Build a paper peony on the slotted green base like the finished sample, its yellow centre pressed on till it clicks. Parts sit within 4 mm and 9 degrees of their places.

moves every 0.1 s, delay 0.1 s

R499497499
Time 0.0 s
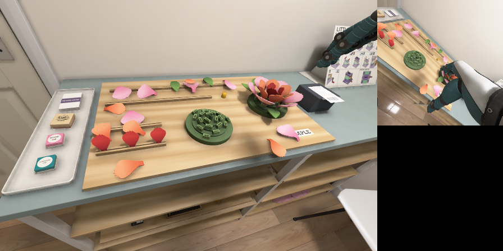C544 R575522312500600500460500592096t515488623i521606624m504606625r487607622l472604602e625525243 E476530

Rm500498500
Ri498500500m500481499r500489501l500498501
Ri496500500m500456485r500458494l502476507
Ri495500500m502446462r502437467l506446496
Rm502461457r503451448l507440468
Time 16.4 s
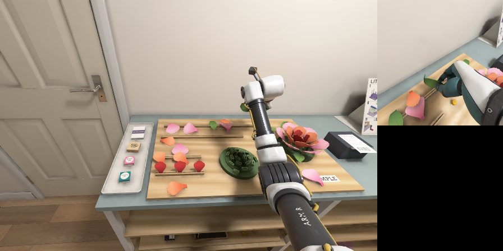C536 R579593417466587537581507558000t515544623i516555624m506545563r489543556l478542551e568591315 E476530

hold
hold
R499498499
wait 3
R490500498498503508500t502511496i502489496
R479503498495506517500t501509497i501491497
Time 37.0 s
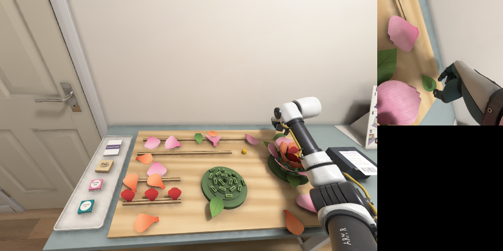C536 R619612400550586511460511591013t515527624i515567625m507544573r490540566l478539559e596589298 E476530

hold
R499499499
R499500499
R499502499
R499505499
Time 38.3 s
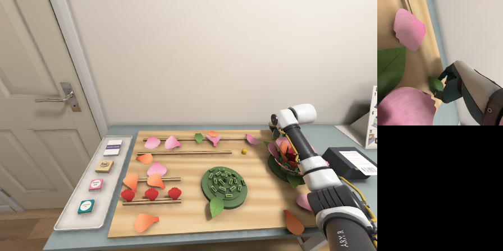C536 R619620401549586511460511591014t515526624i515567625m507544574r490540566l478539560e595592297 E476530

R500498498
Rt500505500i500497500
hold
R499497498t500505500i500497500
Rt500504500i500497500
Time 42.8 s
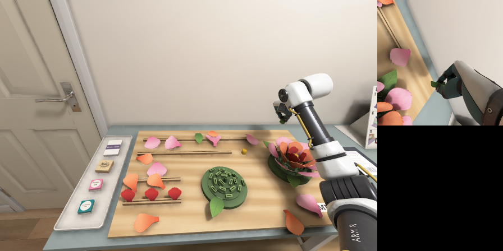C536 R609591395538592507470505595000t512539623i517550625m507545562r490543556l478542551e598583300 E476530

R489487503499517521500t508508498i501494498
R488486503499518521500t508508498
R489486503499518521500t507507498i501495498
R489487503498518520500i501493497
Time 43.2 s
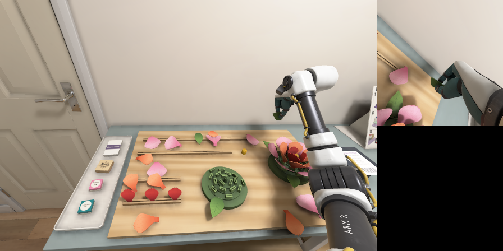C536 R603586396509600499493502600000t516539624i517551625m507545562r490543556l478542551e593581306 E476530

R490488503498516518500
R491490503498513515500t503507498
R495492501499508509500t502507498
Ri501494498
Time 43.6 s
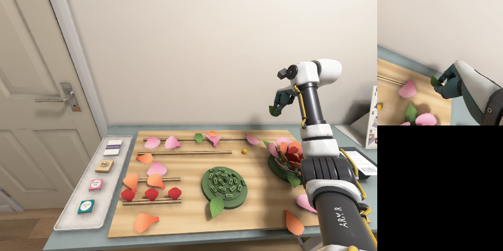C536 R599583398488599497511505599000t517538624i517551625m507545562r490543556l478542551e589578310 E476530

hold
hold
R489502489496501506500
R478507480490504512500
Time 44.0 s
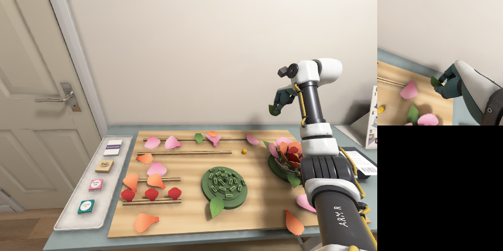C536 R598583396484599495512507599000t517538624i517551625m507545562r490543556l478542551e589578309 E476530

R470510472485506516500
R466510469483506518500
R463510468481506519500
R462511468480507519500
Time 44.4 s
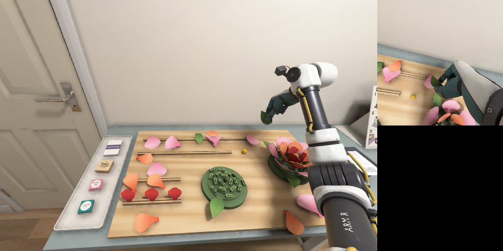C536 R583588385461589476516533593000t517538624i517551625m507545562r490543556l478542551e594580305 E476530

R461511468479507518500
R461510468478506517500t501507498i501493497
R460509468477506516500
R460509469477506516500
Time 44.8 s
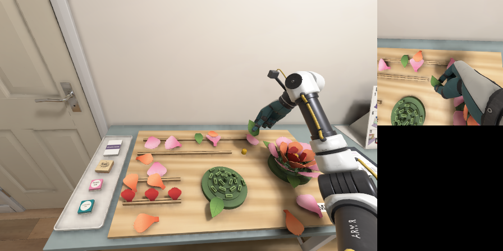C536 R567592372439566457513562577000t516538624i517551625m507545562r490543556l478542551e599581300 E476530

R459509468476507516500
R459510468475507516500
R459511468474506515500
R460514470474505514500
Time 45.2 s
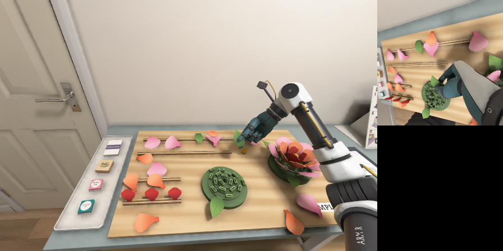C536 R550596359423534446503586551000t516538624i517551625m507545562r490543556l478542551e602583295 E476530

R464521474477505512500
R471527479482504509500
R484527487490502505500
R495523495
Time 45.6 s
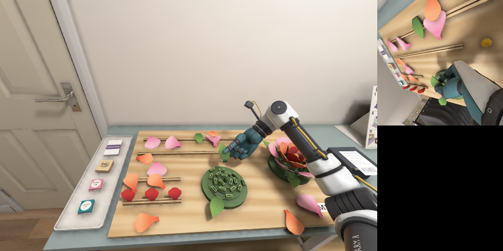C536 R538605350418510444493596527000t516538624i517551625m507545562r490543556l478542551e602589292 E476530

R500513499
hold
hold
hold
R499500499499501499500t500507498
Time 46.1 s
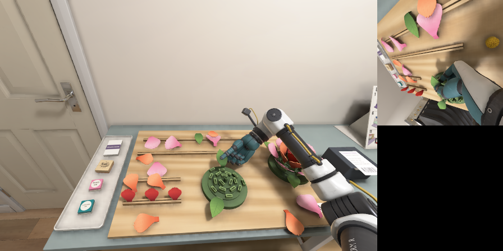C536 R538609351418509444493596527000t516538624i517551625m507545562r490543556l478542551e601591292 E476530

R499501500497501499500
R499502500495501498500
R499502500495501498500
R499501499
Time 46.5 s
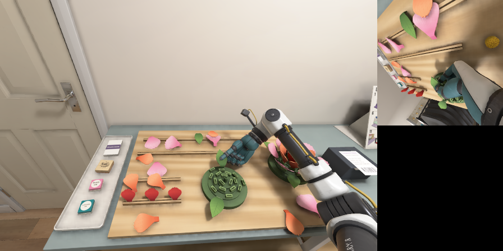C536 R538610351417508445495598521000t515538624i517551625m507545562r490543556l478542551e599593293 E476530

R499501499
R500501499
R500502499
R500502498
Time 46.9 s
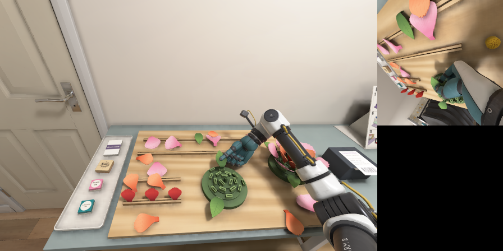C536 R538611351417508445495598521000t515538624i517551625m507545562r490543556l478542551e598594293 E476530

R499503498
R499503498
R499503498
R500503498
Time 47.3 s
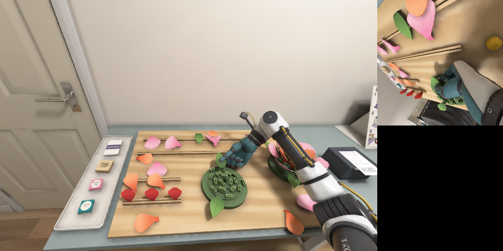C536 R538613351417508445496598521000t515538624i517551625m507545562r490543556l478542551e598595292 E476530

R500502498
R499501499
R499499499
hold
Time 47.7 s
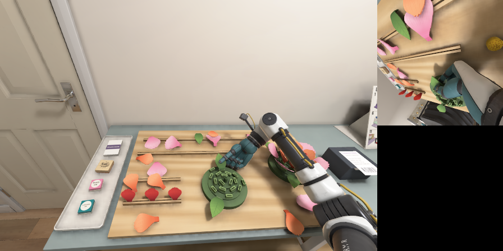C536 R538614351417508445496598521000t515538624i517551625m507545562r490543556l478542551e598595292 E476530

hold
Rt501504499i501497499
Rt500499500i500499500
Rt500498500i500502500
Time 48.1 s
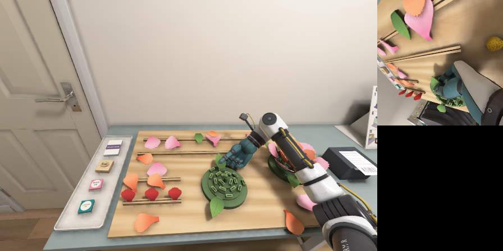C536 R538614351417508445496598521000t515538624i517552625m507545562r490543556l478542551e598595292 E476530

Rt500496500i499504500
Rt500493500i499509500m500500502r500499502l500499501
Rt500495500i499509500m500499507r500498505l501498505
Rm500499505r500499503l500499503
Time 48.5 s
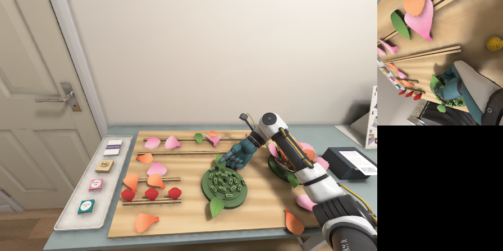C536 R538614351417508445496598521005t515531624i516559625m507544565r490542558l478541553e598595292 E476530

Rm500498505r500498506l501499505
Ri499501501m500498504r500499505l501499504
Rr500499505
Rm500500502r500500502
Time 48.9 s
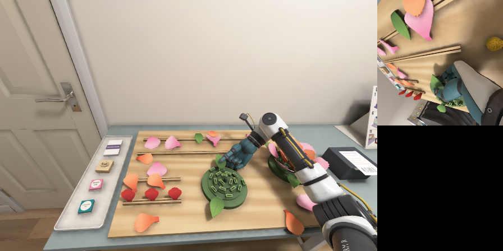C536 R538614351417508445496598521006t515531624i515562626m507542572r490540565l479539558e598595292 E476530

Rm500501502r500500501l500500501
Rr500500501
R501499500
R509501506m499501501
R518500513
R524487517
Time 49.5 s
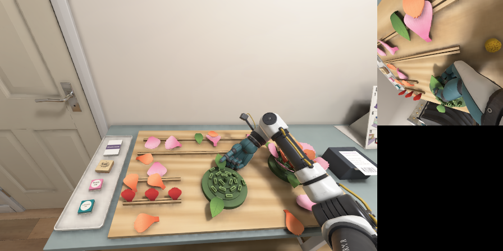C536 R541615353417508445495598521007t515531624i515562626m506543573r490540566l478539559e596595294 E476530

R523472517500501500500m500501501
R510464515502503501500
R498466513503504503500
R494478507
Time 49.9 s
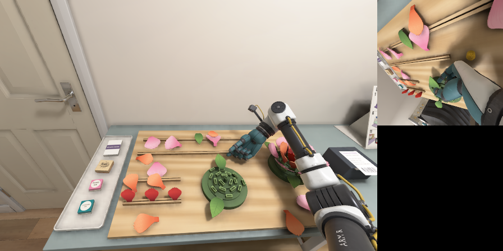C536 R547605360415508447495597522007t515531624i515562626m506544574r490540566l478539559e595590299 E476530

R497490502501501501500
hold
hold
hold
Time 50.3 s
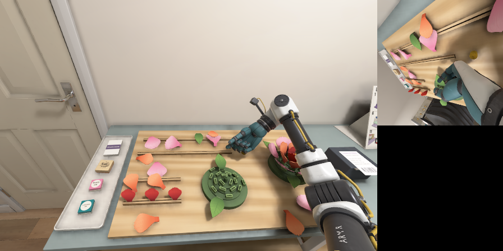C536 R546601362415507449494597524007t515531624i515562626m506544574r490540566l478539559e594590300 E476530

R499497498
R499492498e498495500
R499486498e497489500
R500479498e495482500
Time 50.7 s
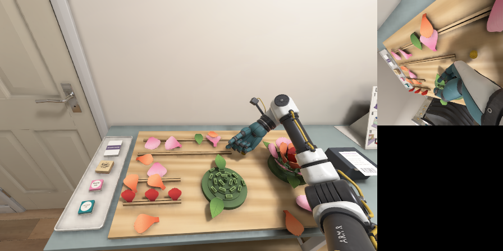C536 R546601362414507449494597524007t515531624i515562626m506544574r490540566l478539559e594590300 E476530

R500476498e494479501
R499471499e494476501
R499472499e495477501
R499474499e496477501
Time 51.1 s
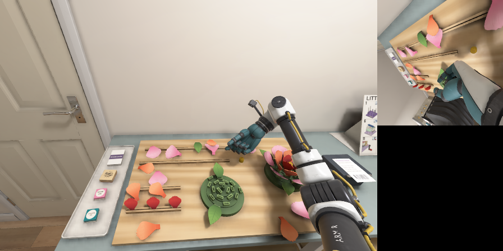C534 R544600367415507449494597524007t515531624i515562626m506544574r490540566l478539559e590591305 E476530

R499477498e496479500
R499478498e496479500
R499478498e496479500
R499478499e496478500
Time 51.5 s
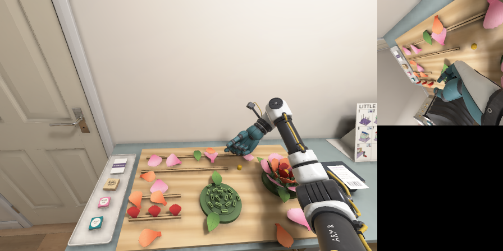C533 R542601369415507448494597524007t515531624i515562626m506544574r490540566l478539559e587592308 E476530

R500477499e497477500
R499477498e498478499
R499479498501500500500e499479499
R499479498e499479499
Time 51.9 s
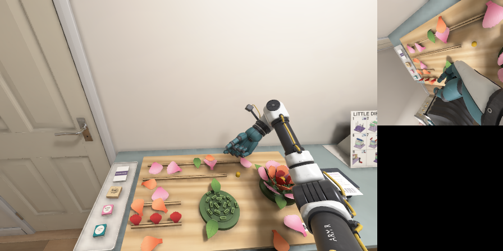C531 R541602372415507449494597524007t515531624i515562626m506544574r490540566l478539559e585593310 E476530

R499480498e499479499
R499477498500501500500e499478499
R499477498e499478499
R500475498e500477500
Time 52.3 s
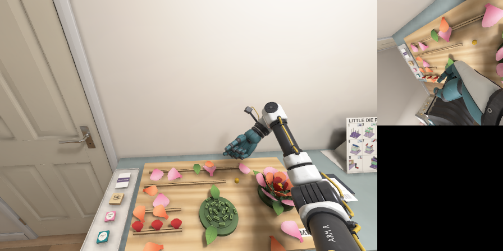C531 R540602373414507449494597524007t515531624i515562626m506544574r490540566l478539559e583593311 E476530

R500476497e499477500
R499476498501500500500e500477500
R499480498e499478499
R499485498e499482499
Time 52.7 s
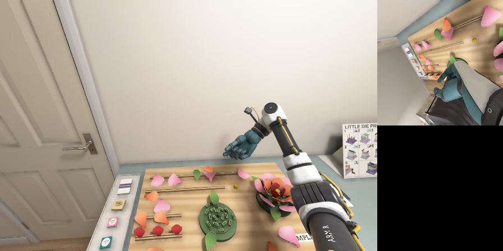C530 R540602374414507449494597525007t515531624i515562626m506544574r490540566l478539559e583593312 E476530

hold
hold
hold
hold
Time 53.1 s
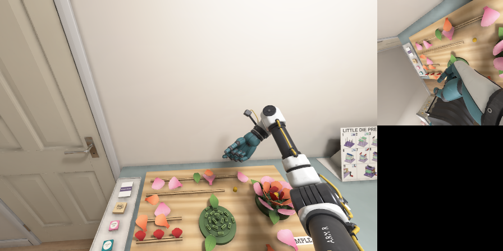C530 R540604374414507449494597525007t515531624i515562626m506544574r490540566l478539559e583594312 E476530

hold
hold
B500500502
B498497512
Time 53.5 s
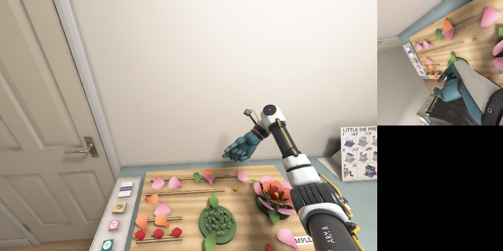C530 R540604374414507449494597525007t515531624i515562626m506544574r490540566l478539559e583594312 E476530

B495493528
B492489544
B491486556
B490485563
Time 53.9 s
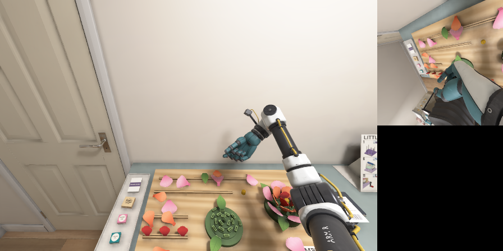C530 R540604375414507449494597525007t515531624i515562626m506544574r490540566l478539559e583594312 E476530

B490485565
B490485561
B491487552
B494491538
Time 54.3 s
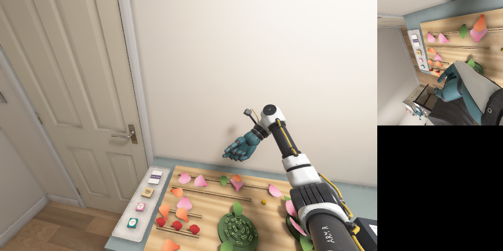C530 R540604374414507449494597525007t515531624i515562626m506544574r490540566l478539559e582594312 E476530

R499497498 B497495522
hold
hold
hold
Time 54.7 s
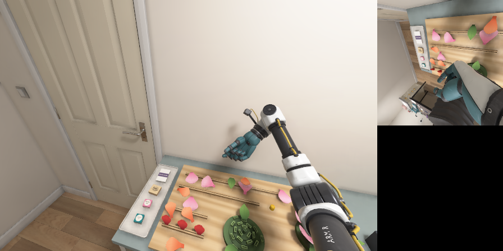C530 R540604374414508449494597525007t515531624i515562626m506544574r490540566l478539559e583594312 E476530

hold
hold
E499501
E484513
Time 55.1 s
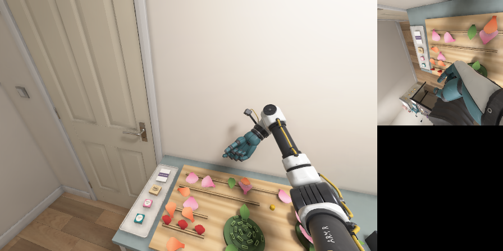C530 R540604374414507449494597525007t515531624i515562626m506544574r490540566l478539559e583594312 E476530

E455535
E424558
E406573
E407572
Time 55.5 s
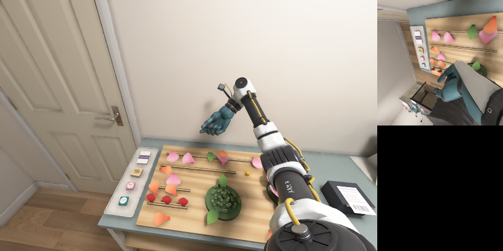C542 R501599381430507429487597522007t515531624i515562626m506544574r490540566l478539559e558589332 E461542

E430555
hold
hold
hold
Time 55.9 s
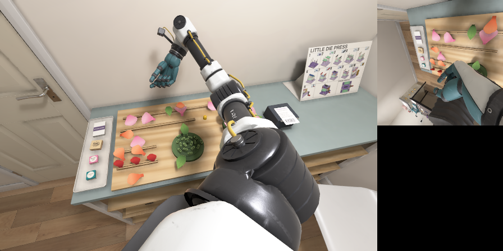C552 R465596379449507414482597519007t515531624i515562626m506544574r490540566l478539559e533586344 E447552

hold
hold
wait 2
R509513498500504498500
R519529498500508496500
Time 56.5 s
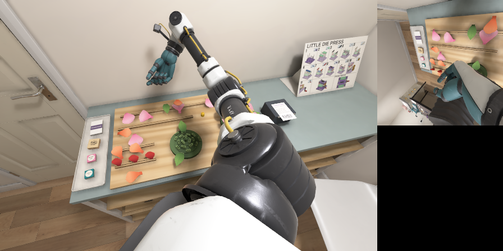C553 R465598378448508415484597519007t515531624i515562626m506544574r490540566l478539559e534586344 E447553

R529540497499509493500
R534543496498509491500
R535545495497509490500
R535545495497508489500
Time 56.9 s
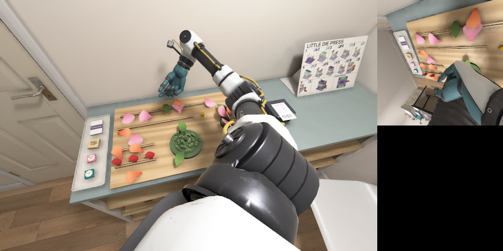C553 R477616378439512422497598517007t515531624i515562626m506544574r490540566l478539559e550587340 E447553

R535544494498508488500
R536544493498508488500
R536544492498508489500
R535544492498508490500
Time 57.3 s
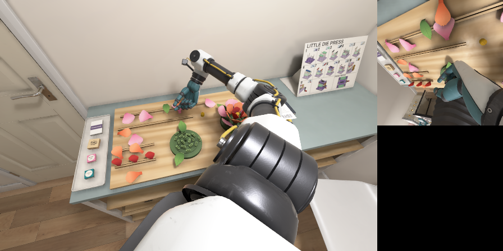C553 R492635376433519429514598513007t515531624i515562626m506544574r490540566l478539559e561585336 E447553

R531544493499508491500
R526543494499507492500
R515537496500504495500
R505528497
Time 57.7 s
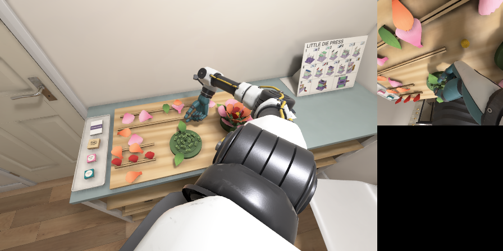C553 R502653375428525435525596510007t515531624i515562626m506544574r490540566l478539559e563589332 E447553

R499515498
hold
hold
hold
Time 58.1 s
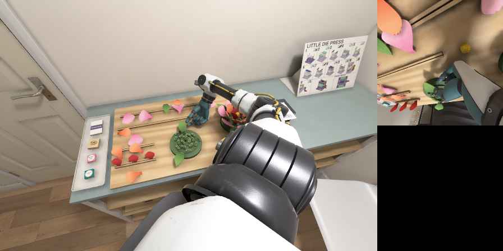C553 R502657374429526435526596510007t515531624i515562626m506544574r490540566l478539559e562593331 E447553

hold
hold
R499498499
hold
hold
R499498499
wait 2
R498498498500500499500
R497498496499500498500
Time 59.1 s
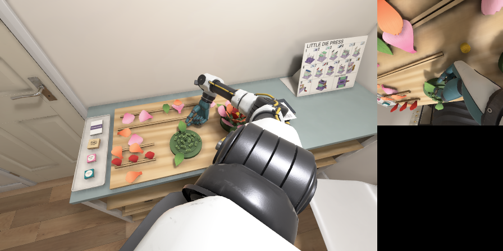C553 R502657374429526435526596510007t515531624i515562626m506544574r490540566l478539559e561593331 E447553

R495498494
R493498492
R492499491
R492499492
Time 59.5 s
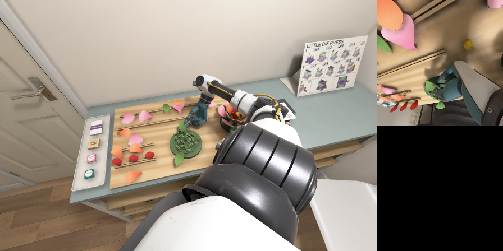C553 R499657372429527435528596509007t515531624i515562626m506544574r490540566l478539559e562593330 E447553

R493499493
R495499494
hold
hold
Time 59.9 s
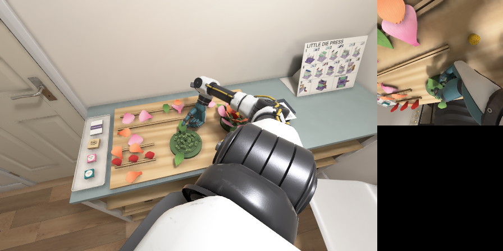C553 R497657370429527435528596509007t515531624i515562626m506544574r490540566l478539559e563594330 E447553

R499498499
Rt500505500i501494500
hold
Rt500505500i501493500
Rt500504500i501493499
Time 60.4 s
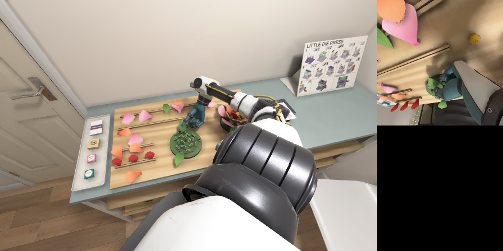C553 R497657370429527435527596509000t515535624i516557626m506544574r490540566l478539559e563594330 E447553

Rt500504500
Rt500504500
Rt500502499
Rt500506498i501493498m500500498r500500498l500500499
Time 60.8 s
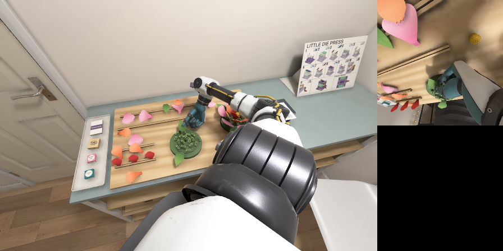C553 R497657370429527435527596509000t515538625i517553626m506544574r490540566l478539559e563594330 E447553

Rt500507497i501491497m500500497r500500497l501500497
Rm500500497r500500497
Rt501508497i501491497m500500497r500500497l501501497
Rm500500497r500500497
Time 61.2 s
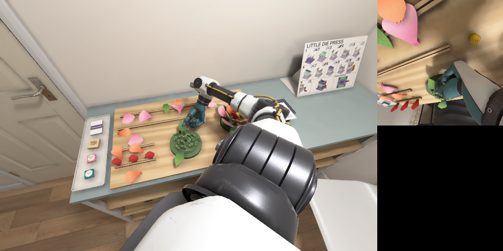C553 R497657370429527435527596509000t515538624i517551625m506544571r490540563l479540557e563594330 E447553

R500497499502500500500m500500497r500500497l500500498
R500496499504500500500m500500497r500500497l500500498
R500492498505500500500
R499484497504500500500i501492497m500500497r500501497l500501498
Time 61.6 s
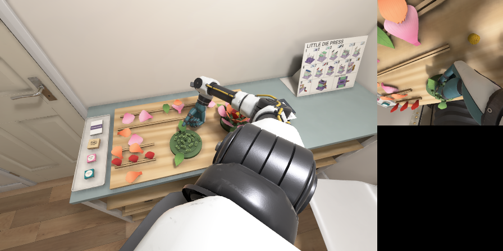C553 R497657370429529436527595512000t515538624i517551625m506544567r490540559l479540554e565591330 E447553

R499477498503500500500
R499474500m500500497l500501498
R500480500
R500489500m500501498r500501499
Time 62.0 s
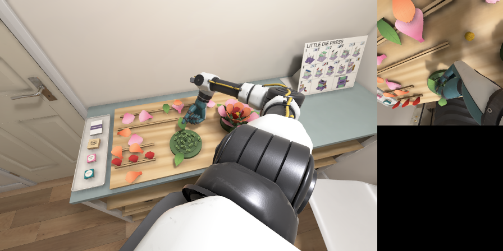C553 R497649370429531437527595516000t515538624i517551625m506544564r490541557l478541552e570580333 E447553

hold
R499498499
Rr499502499
B500500501
B500500511
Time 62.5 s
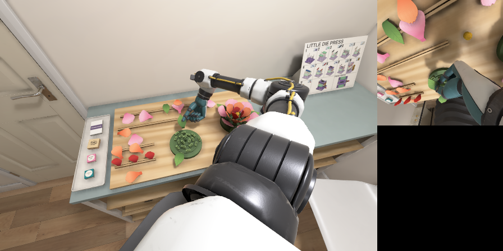C553 R497647370429531437527595516000t515538624i517551625m506545562r490543556l478542551e570579333 E447553

B499499529
B498499545
B498499550
B499499546
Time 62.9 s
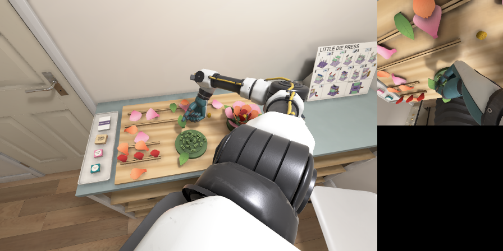C553 R497647370429531437527595516000t515538624i517551625m506545562r490543556l478542551e568579335 E447553

B499499532
hold
hold
R502497498500498500500 B500500500
